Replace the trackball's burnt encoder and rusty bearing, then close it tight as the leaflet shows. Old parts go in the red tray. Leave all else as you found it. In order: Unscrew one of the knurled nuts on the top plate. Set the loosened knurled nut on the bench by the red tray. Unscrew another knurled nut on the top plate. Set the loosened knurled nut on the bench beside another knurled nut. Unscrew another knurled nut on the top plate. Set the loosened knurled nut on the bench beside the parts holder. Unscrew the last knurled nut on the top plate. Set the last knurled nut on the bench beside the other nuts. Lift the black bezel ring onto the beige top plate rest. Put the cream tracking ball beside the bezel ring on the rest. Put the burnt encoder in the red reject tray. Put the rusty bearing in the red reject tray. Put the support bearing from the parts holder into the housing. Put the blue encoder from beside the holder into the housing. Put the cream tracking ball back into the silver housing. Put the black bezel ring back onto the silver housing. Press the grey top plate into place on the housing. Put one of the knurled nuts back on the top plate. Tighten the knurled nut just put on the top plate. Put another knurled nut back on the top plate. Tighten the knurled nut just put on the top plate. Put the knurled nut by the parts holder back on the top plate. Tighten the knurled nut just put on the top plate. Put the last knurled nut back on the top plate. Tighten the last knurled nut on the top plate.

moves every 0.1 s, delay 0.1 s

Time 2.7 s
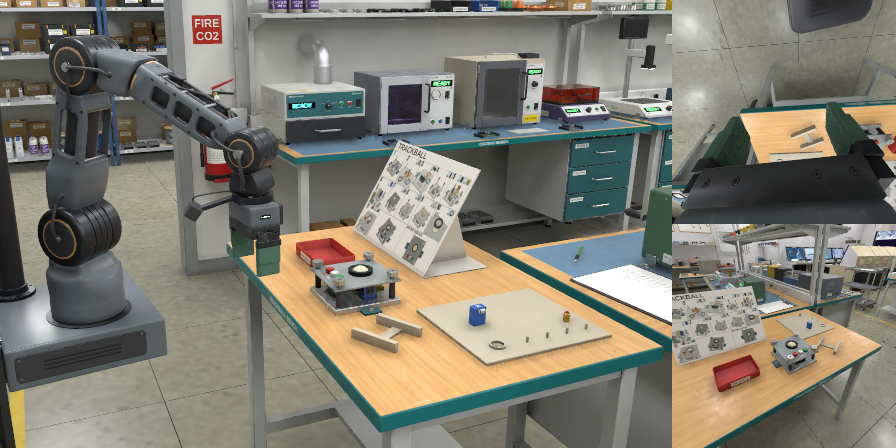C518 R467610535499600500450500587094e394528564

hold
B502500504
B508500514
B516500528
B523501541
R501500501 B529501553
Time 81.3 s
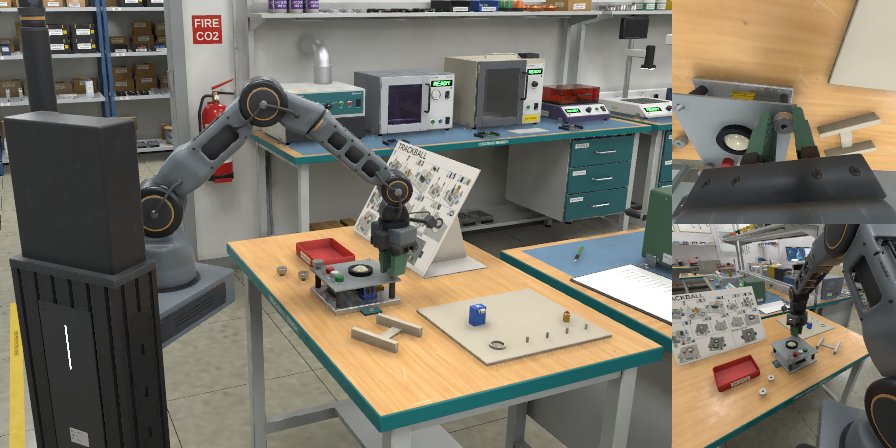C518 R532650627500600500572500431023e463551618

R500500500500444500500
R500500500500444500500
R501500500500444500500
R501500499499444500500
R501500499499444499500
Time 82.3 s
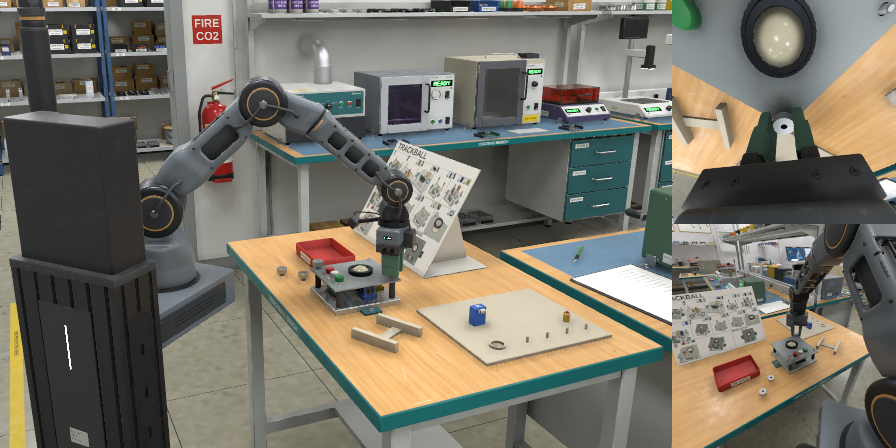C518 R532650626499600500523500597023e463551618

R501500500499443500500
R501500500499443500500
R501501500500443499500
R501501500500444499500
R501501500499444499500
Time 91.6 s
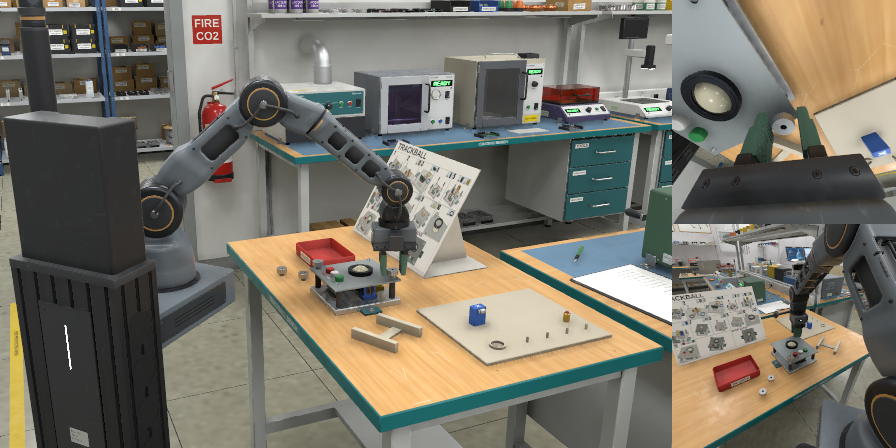C518 R532650626500600501600500494032e463551618

R500500500500558500500
R500500500500554500483
R500500500500534500500
R500500500500512500500
hold
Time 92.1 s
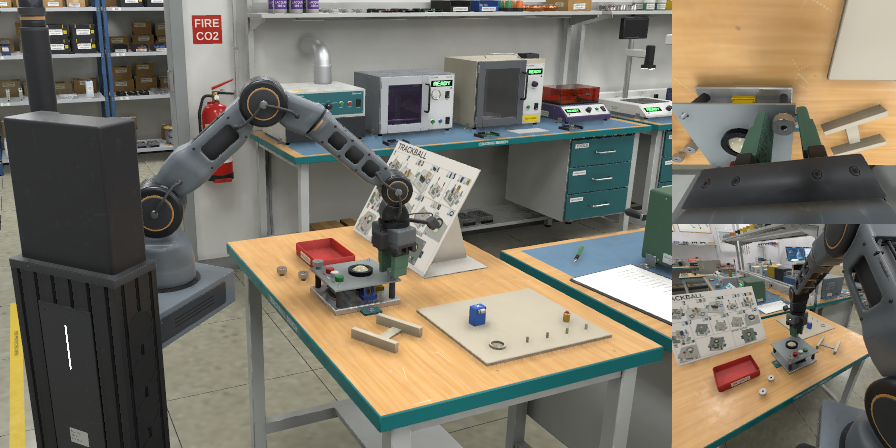C518 R532650626500600500554500416032e463551618

hold
hold
R500500500500496500500
R500500500500476500500
R500500500500455500500
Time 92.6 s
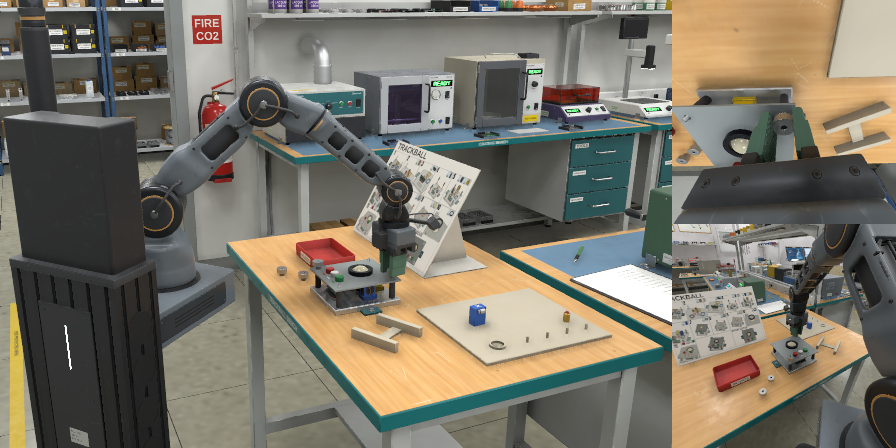C518 R532650626500600500555500416023e463551618

R500500500500446500500
R500500500500445500500
R500500500500443500500
R500500500500444500500
R501500500500444500500
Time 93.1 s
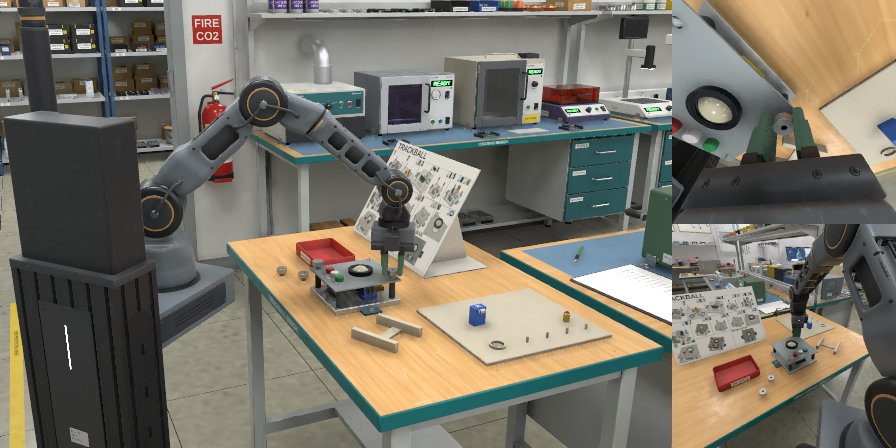C518 R532650627500600500600500496023e463551618

R501500500499444499500
R501500500500443499500
R501500500500443500500
R501500500499444500500
R501500500500444499500
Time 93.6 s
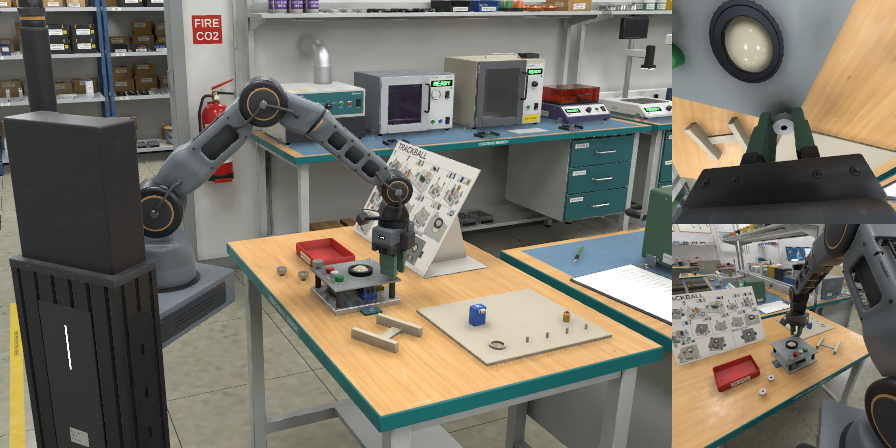C518 R532650626499600500552500585023e463551618

R501500500500444499500
R501500500499443499500
R501500500499443500500
R501500500499443500500
R501500500500444499500
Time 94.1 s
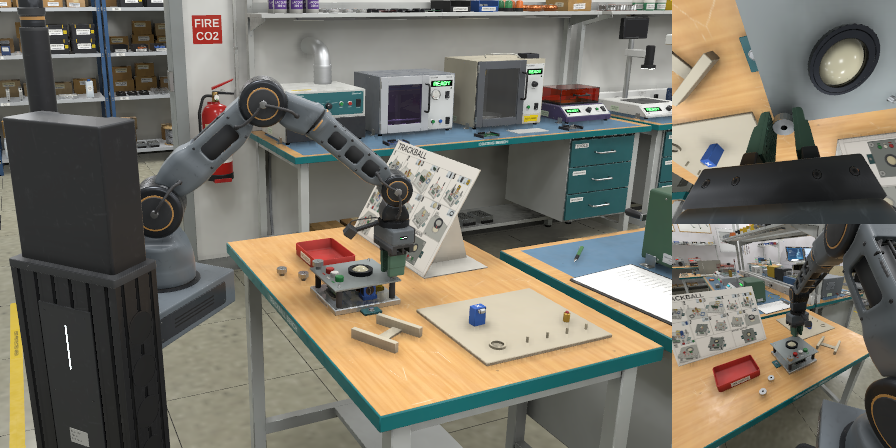C518 R532650626499600500452500587023e463551618

R501500500500444499500
R501500500499444499500
R501500500499443499500
R501500500500443499500
R501500500500444499500
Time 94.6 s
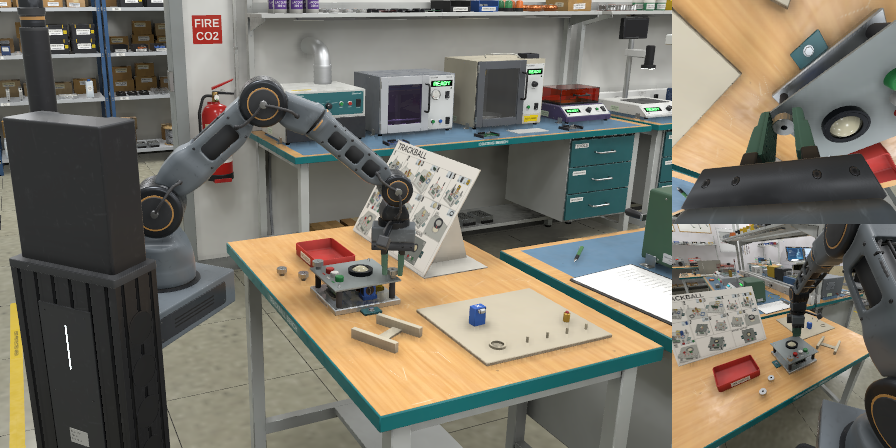C518 R532650626500600500400500500023e463551618

R501500500500444499500
R501500500500444499500
R500500500500444499500
R500500500500447499510
R500500500500467499509
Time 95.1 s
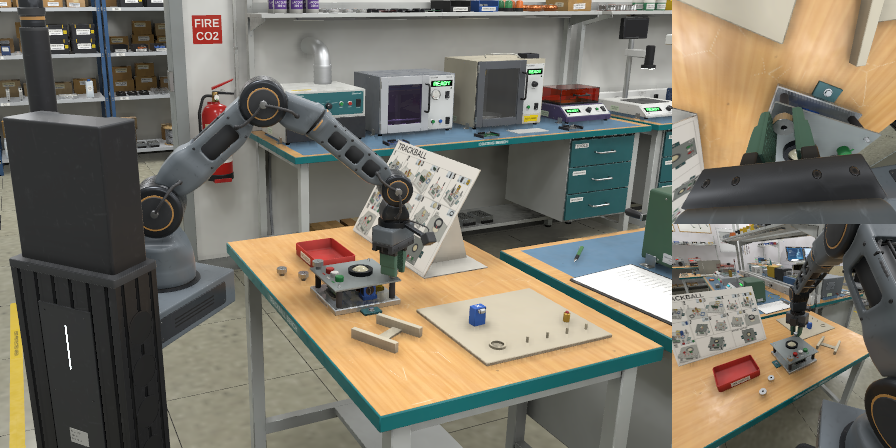C518 R532650626500600500450500413023e463551618

hold
hold
R500500500500500500500
hold
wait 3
R500500500500524500500
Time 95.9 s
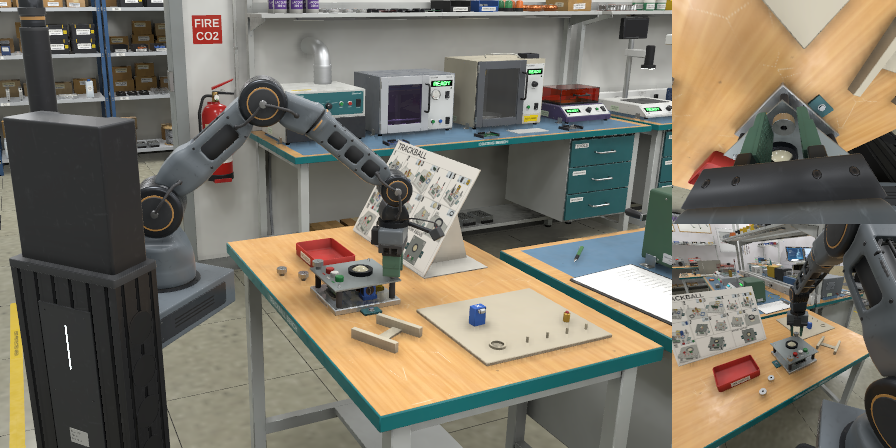C518 R532650626500600500478500403032e463551618

R500500500500547500500
R500500501500555500500
R500500501501556500500
R500500500501556500500
R500500499500556500500
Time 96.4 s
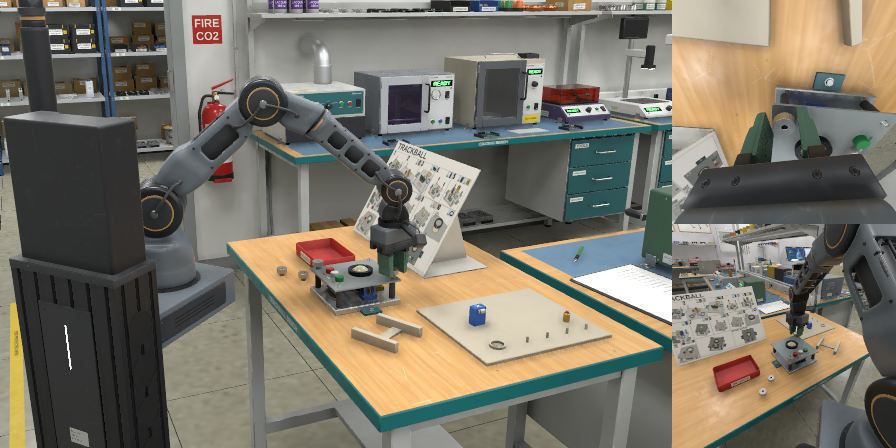C518 R532650627500600500423500437032e463551618

R500500500500556500500
R500500501500557500500
R500500500501556501500
R500500500501556500500
R500500500500557500500
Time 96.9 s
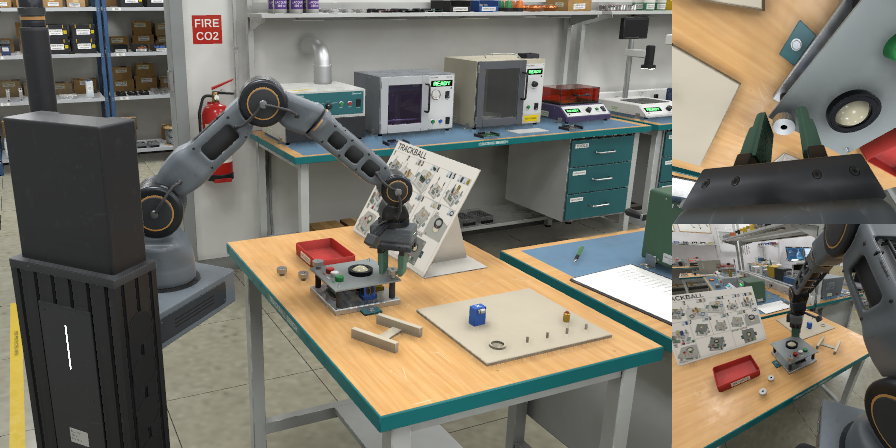C518 R532650627500600500411500545032e463551618

R500500500500557500500
R500500500501556500500
R500500500501557500500
R500500500500556500500
R500500500500556500500
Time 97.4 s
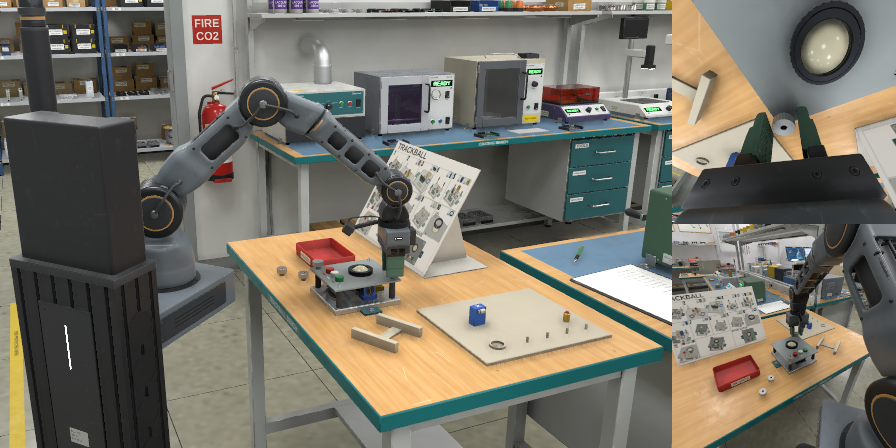C518 R532650626500600500496500600032e463551618

R500500500501556500500
R500500500501556500500
R500500500500556500500
R500500500500556500500
R500500500501556500500
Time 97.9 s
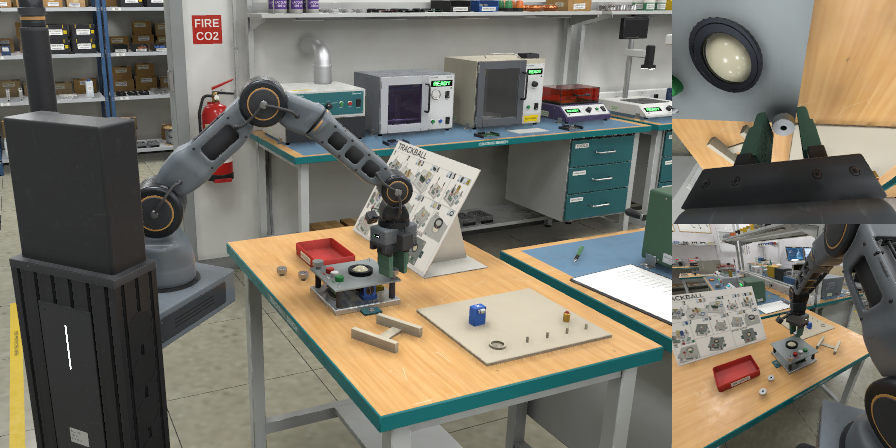C518 R532650626500600500585500552032e463551618

R500500500501556500500
R500500500500556500500
R500499500500556500500
R500499500501556500500
R500500500501553500483
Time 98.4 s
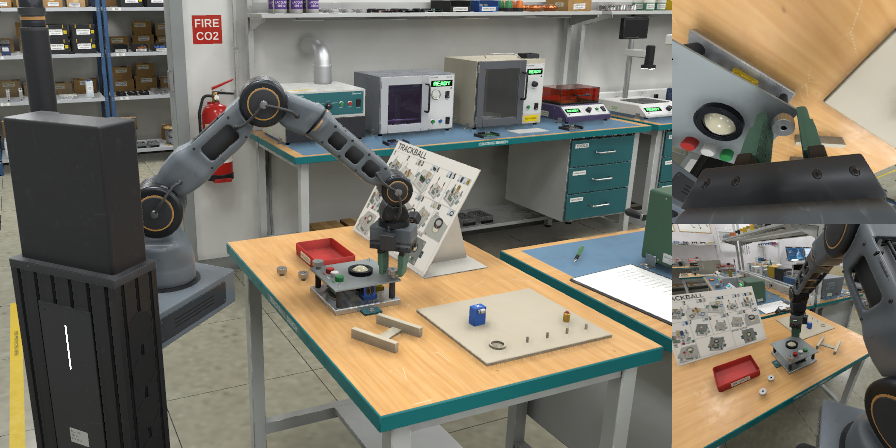C518 R532650626500600500588500452032e463551618

R500500500500533500500
R500500500500511500500
R500500500500502500500
hold
R500500500
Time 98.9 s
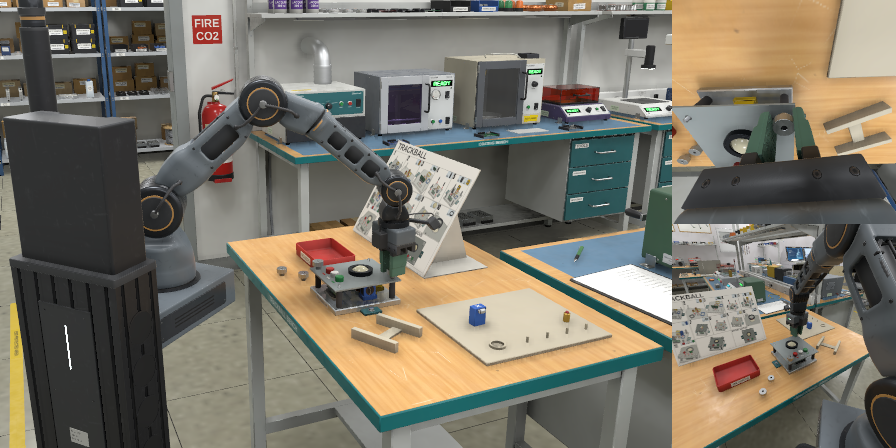C518 R532650627500600500553500415024e463551618

R500500500500495500500
R500500500500475500500
R500500500499453500500
R500500500499443500500
R500499500499440500500
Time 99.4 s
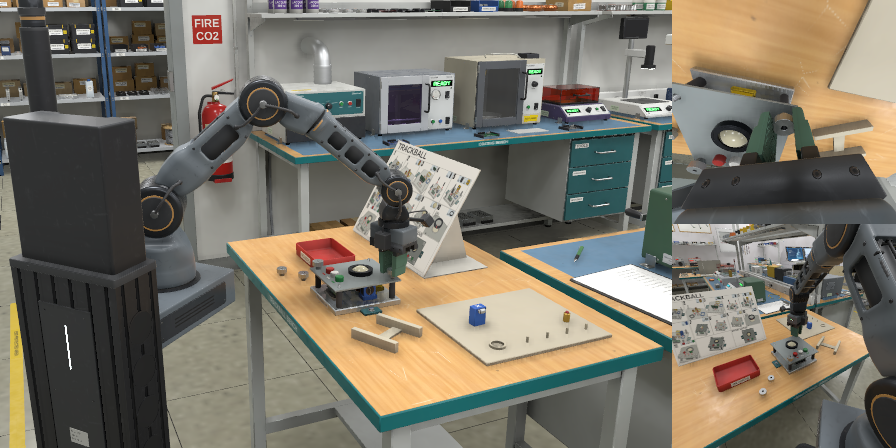C518 R532650627500600500579500439023e463551618

R500499500500440500500
R500499500500440500500
R501499500499440499500
R501499500500439499500
R501499500500440500500
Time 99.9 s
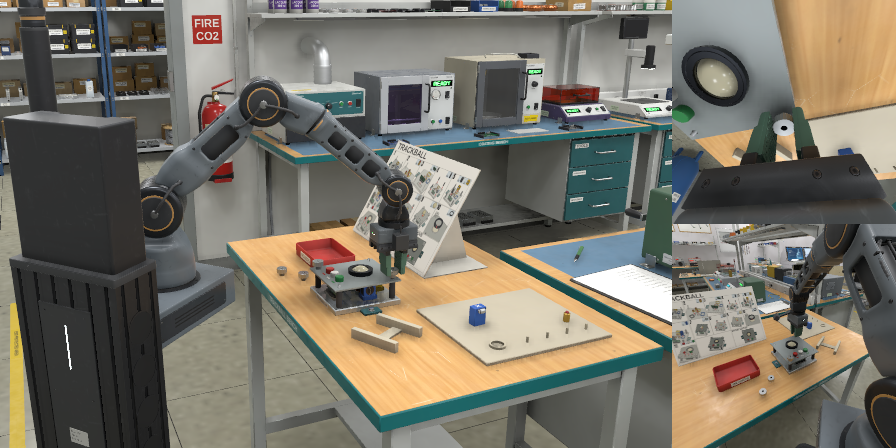C518 R532650627499600500589500545023e463551618

R501498500500441499500
R501498500500440499500
R501498500499440499500
R501498500500441499500
R501498500500440500500
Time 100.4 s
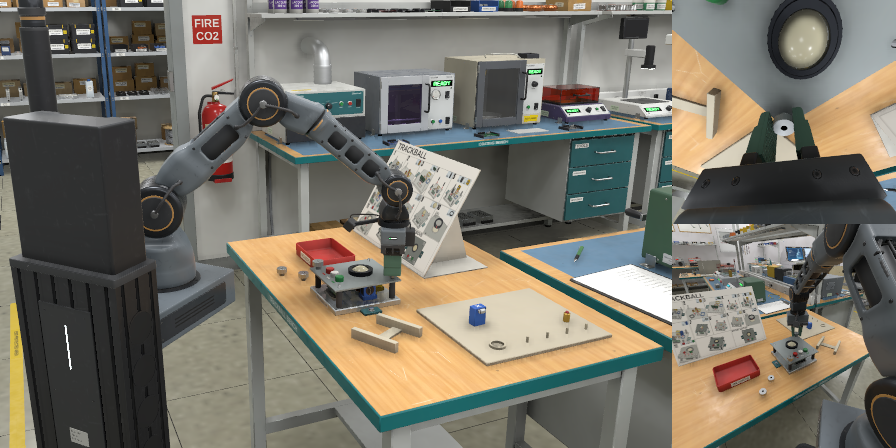C518 R532650626500600500498500600023e463551618

R501498500499441499500
R501498500500440499500
R501497500500440500500
R501497500499441499500
R501497501500441499500
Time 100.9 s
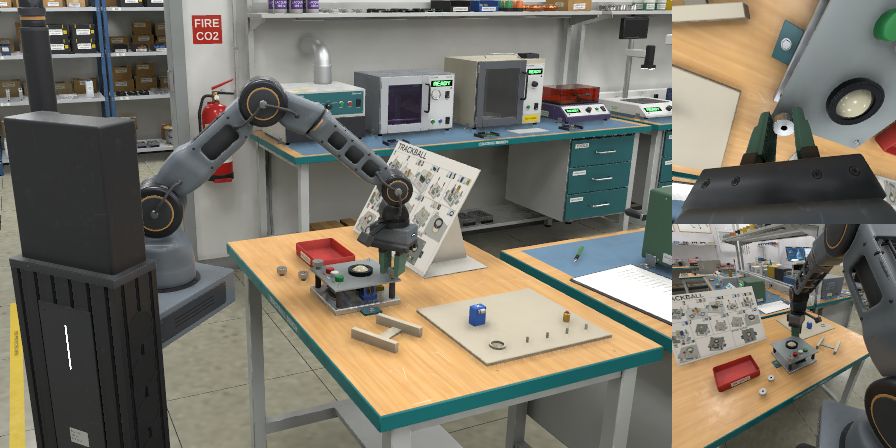C518 R532649626499600500409499541023e463551618

R501497501500440499500
R501497501500440499500
R500497501500440499500
R500497500500440499500
R500496500500444499500
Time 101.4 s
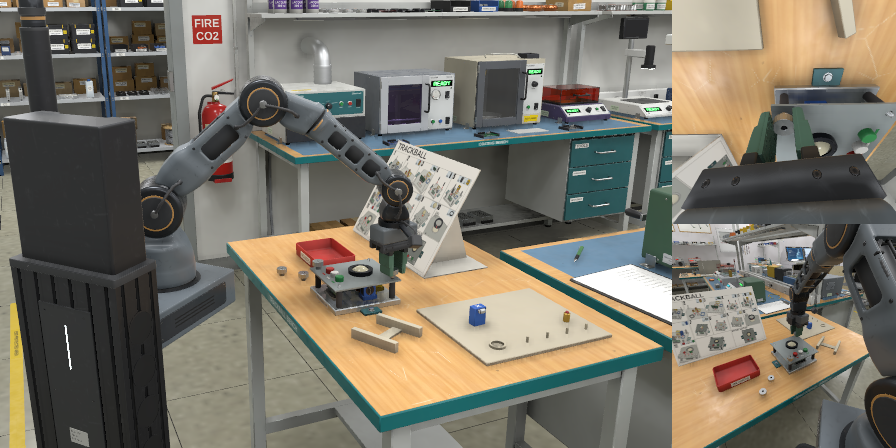C518 R532649626500600500423500437023e463551618

R500496500500465499500
R500500500
hold
hold
R501491500500507500500
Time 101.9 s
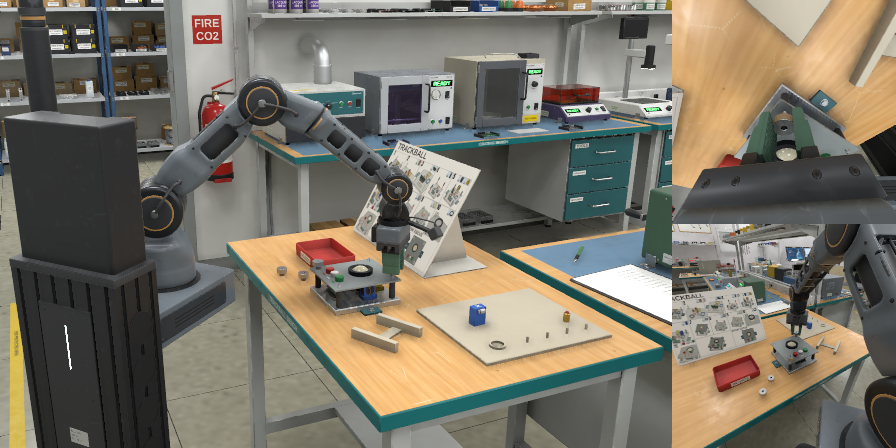C518 R533649626501600500466501406023e463551618

R503484501500516500500
R507488501500532501500
R511498502500547501500
R513504502500553500500
R512506502500554500500
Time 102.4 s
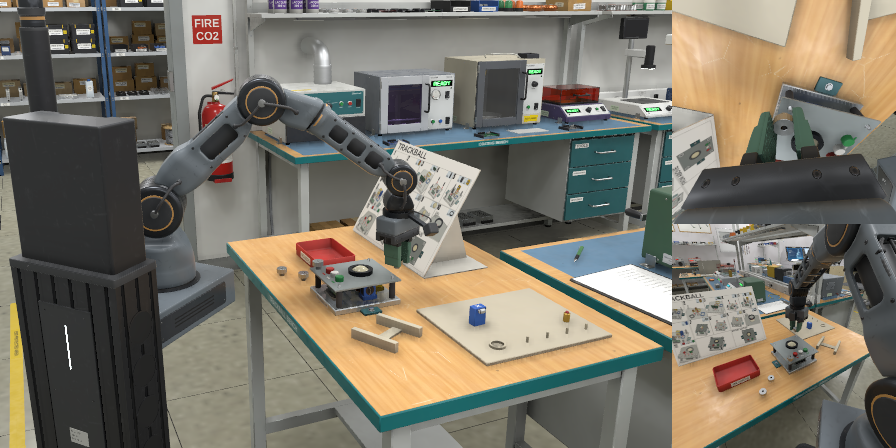C518 R535644627500600500435500424023e463551618

R512506502501554500500
R513507502501555500500
R512507502500555500500
R512507502500554500500
R512508503500554500500
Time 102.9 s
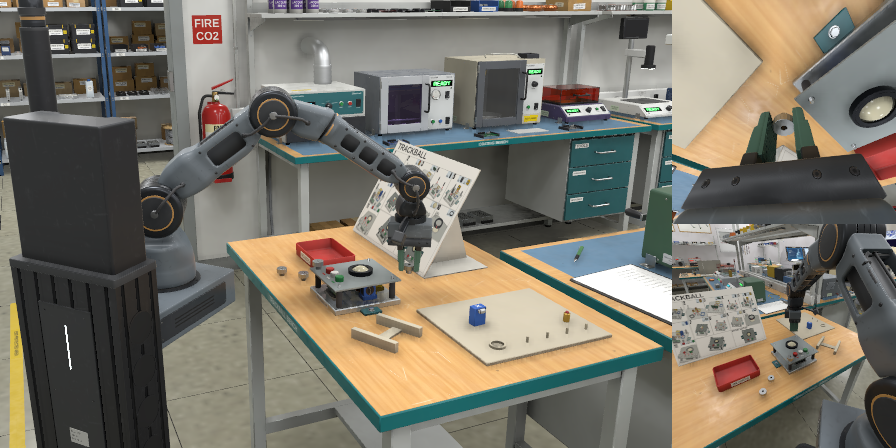C518 R542648628500600500403500526023e468557619

R512511502500555500500
R513515502500555500500
R512518502501553499500
R510521502501543499500
R507523501500532500500
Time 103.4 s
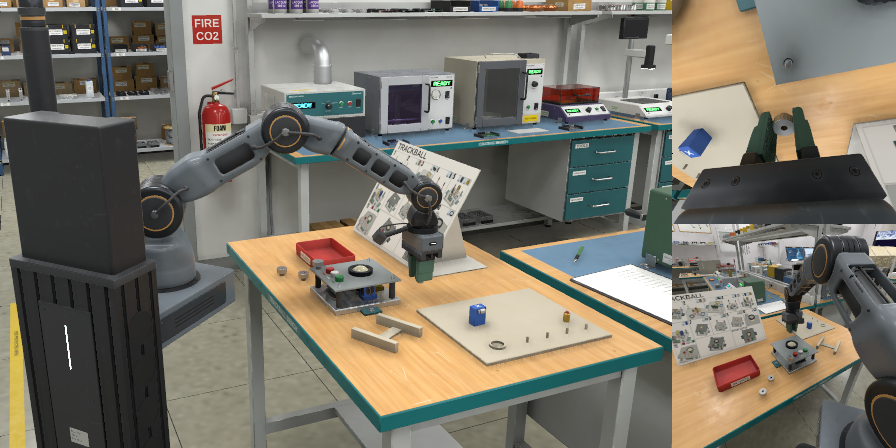C518 R548654629500600500461500592023e474566620

R504523501500518500500
R502521501500508500515
R500512500
hold
hold
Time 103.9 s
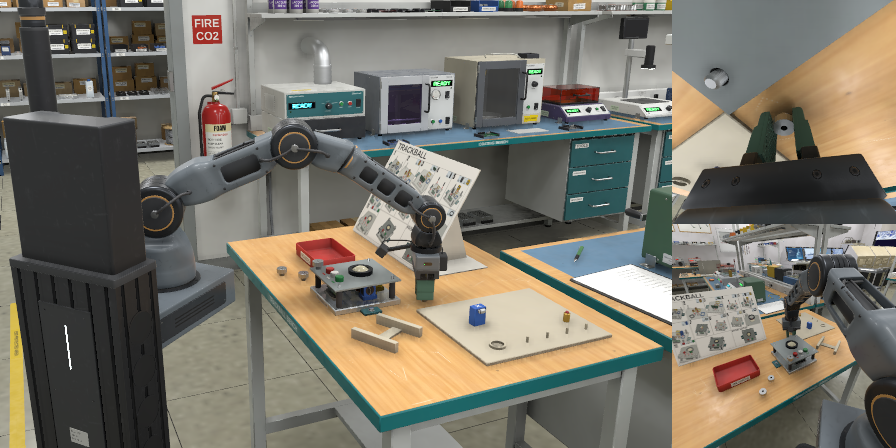C518 R551666630499600500502500600023e478574620

R500500500
hold
hold
hold
R500487500500501500500
R498472500500502500500
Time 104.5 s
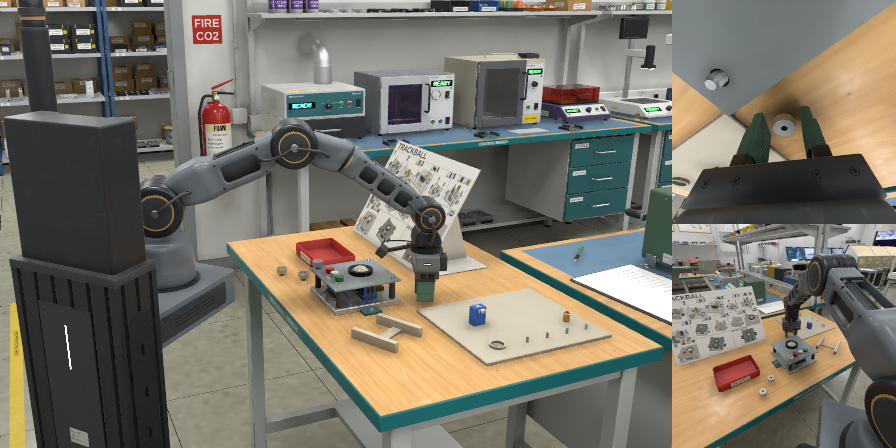C518 R551666630500600500502500600038e478574620

R491462502500509500500
R482460504500519500497
R468465507500534500500
R456474509501548500500
R450483510501554501500
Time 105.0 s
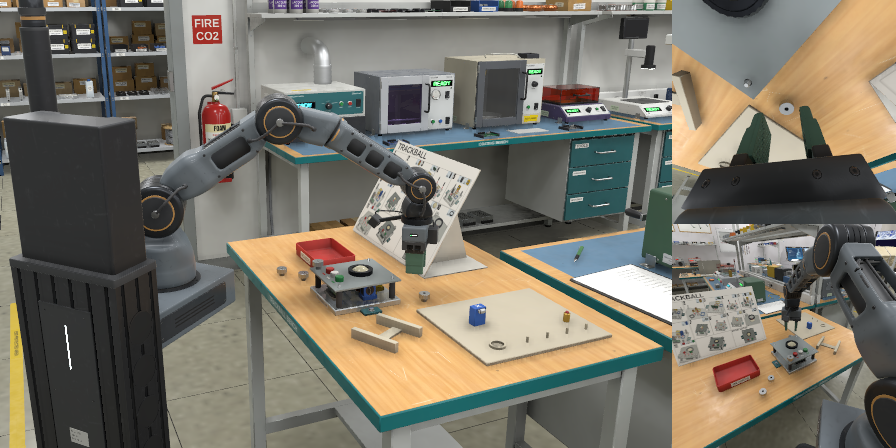C518 R543648631500600500531500595038e469558620

R449490510501555501500
R448492511500556501500
R448492511500556501500
R448493511501556501500
R449494510501556501500
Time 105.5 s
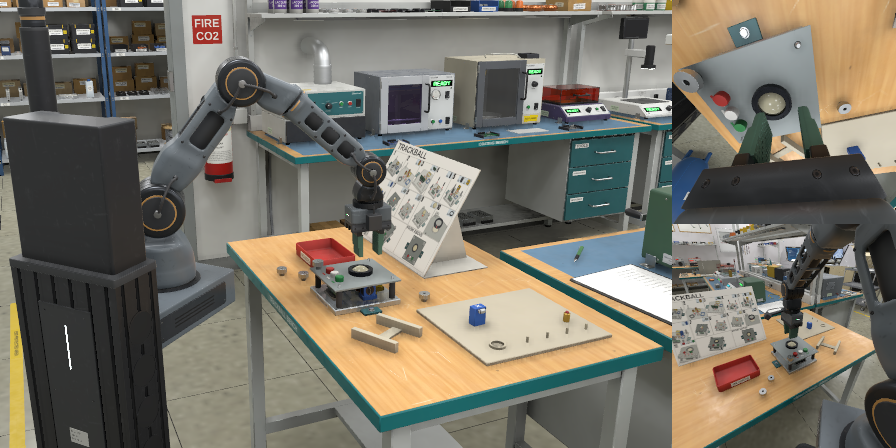C518 R519641636501600500595499532035e449540621

R449496510501556501500
R452501510500552501500
R467512507500536501500
R484520504500518501500
R494515501500507501500
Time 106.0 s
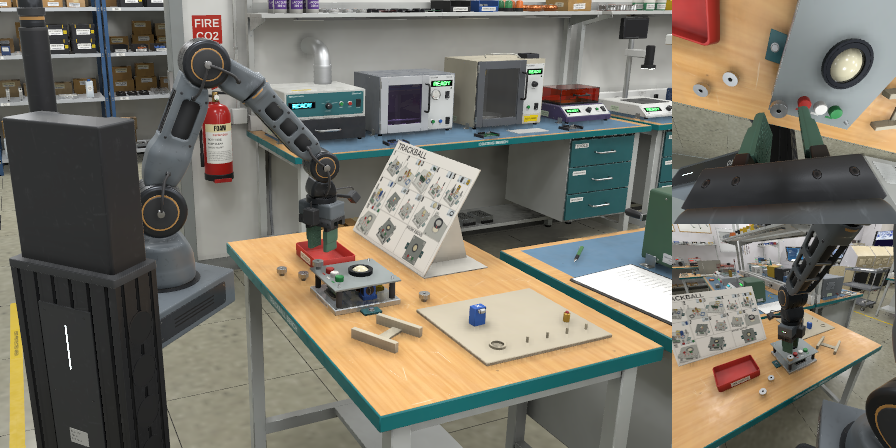C518 R492640641501600500579499438035e434532621

hold
R500500500
hold
hold
hold
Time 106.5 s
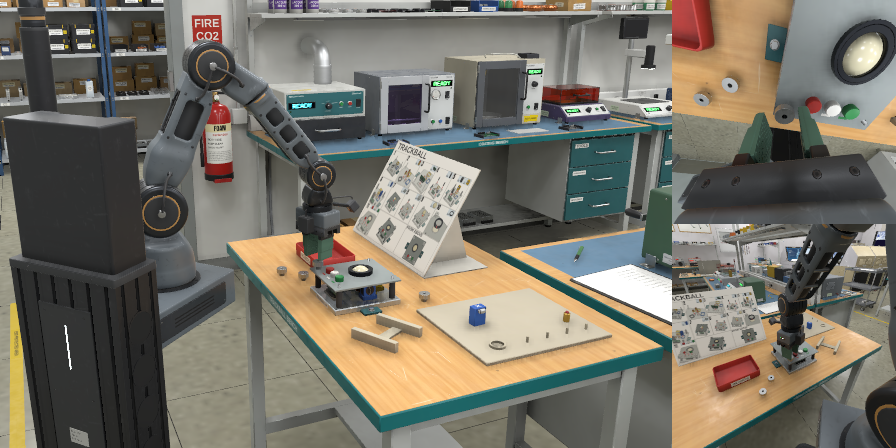C518 R490645642500600500572500431035e435533622

R499509499
R499516499500500500480
R500512499
R500504500
hold
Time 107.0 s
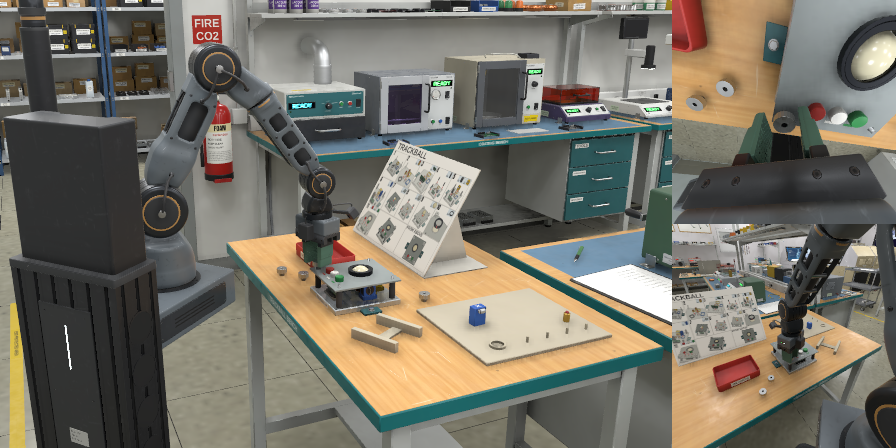C518 R490650641500600500572500431031e438534623

hold
hold
R500500500500496500500
R500500500500477500500
R500500500500456500500
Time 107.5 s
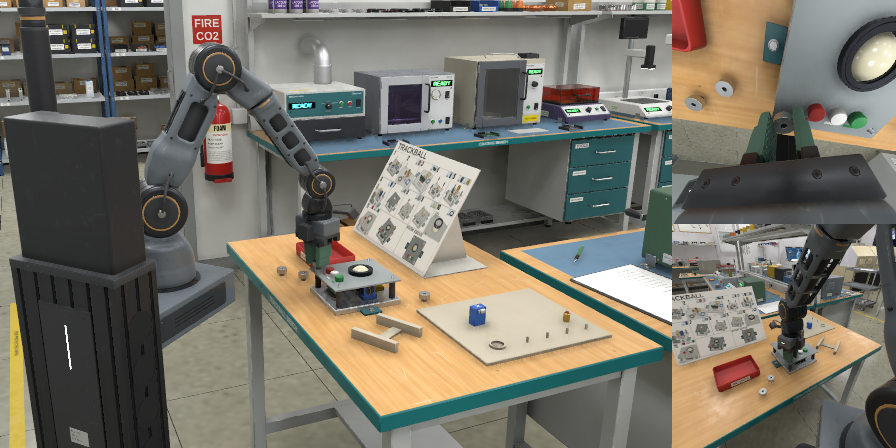C518 R489650641500600500574500432023e438534623

R500500500500445500500
R500500500500444500500
R500500500500444500500
R500500500500444500500
R500500500500444500500
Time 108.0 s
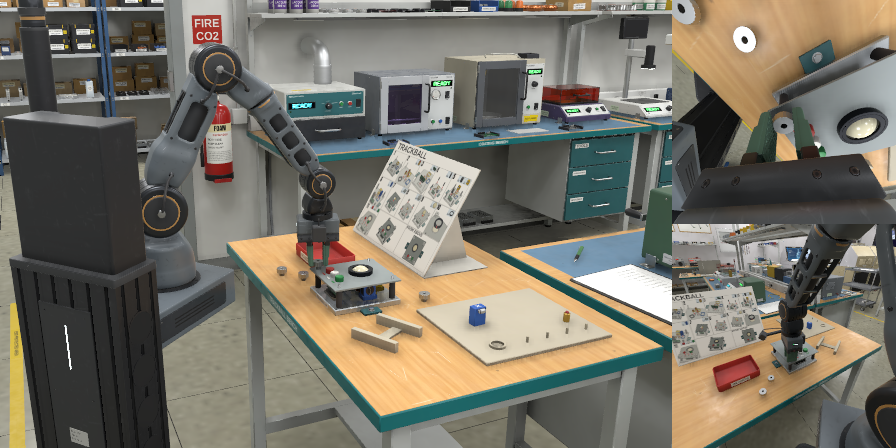C518 R490650641500600500598500521023e438535623

R499500500500444499500
R499500500500444499500
R499500500500444500500
R499500500499444500500
R499500500499443500500
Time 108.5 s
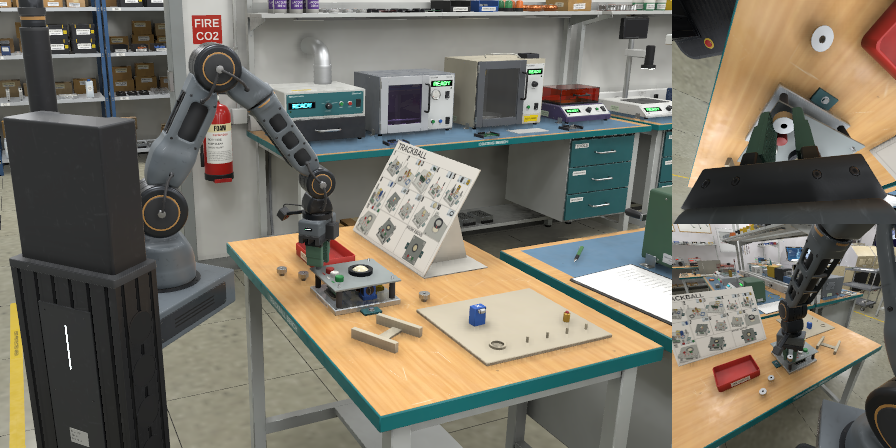C518 R490650641500600500531500595023e438534623

R499500500499444500500
R499500500499444500500
R499501500499444500500
R499501500499444500500
R499501500499443500500
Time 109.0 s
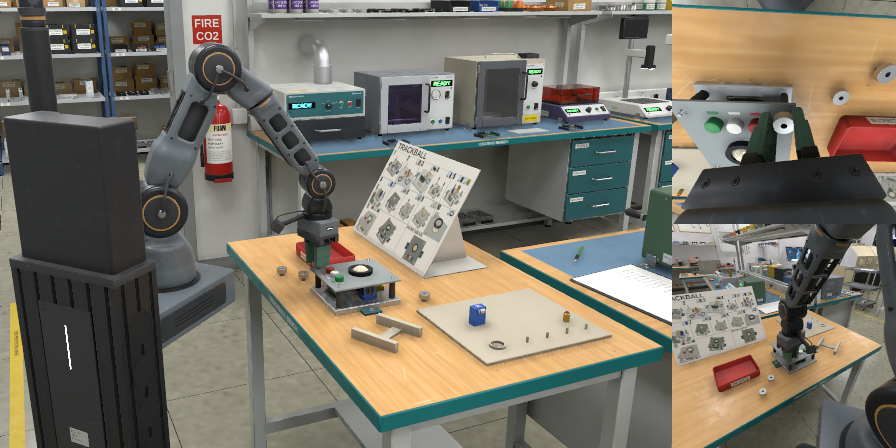C518 R490650641500600500433500574023e438534623

R500501500499444500500
R500501500499445500500
R500501500500444499500
R500501500500444499500
R500501500500443499500
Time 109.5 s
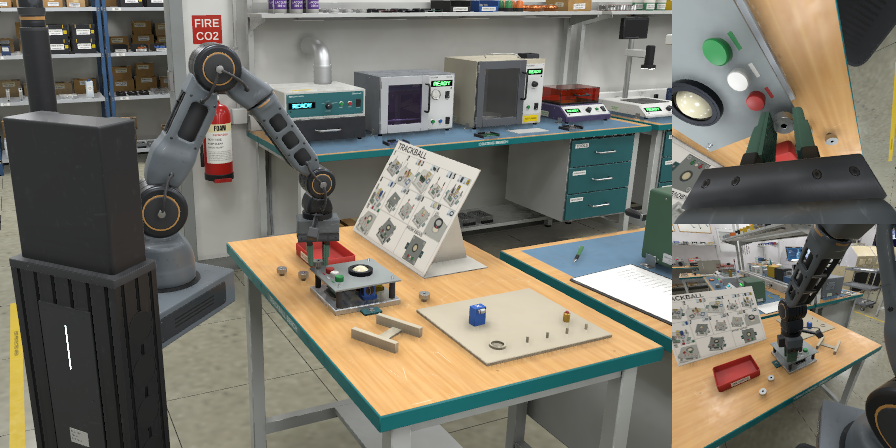C518 R489650641500600500401500489023e438534623

R500501500499444499500
R500501500499444499500
R500501500500444500500
R500501500500447500510
R500501500500467500509
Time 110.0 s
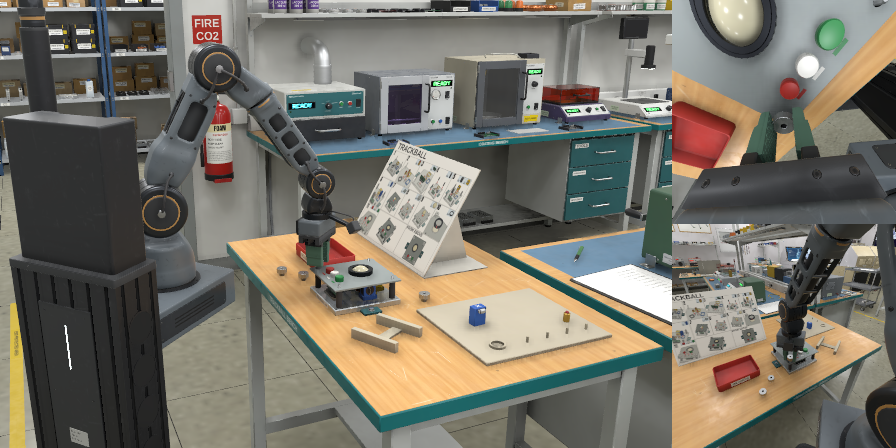C518 R489649641500600500471500404023e438534623

R500501500500488500500
hold
hold
hold
hold
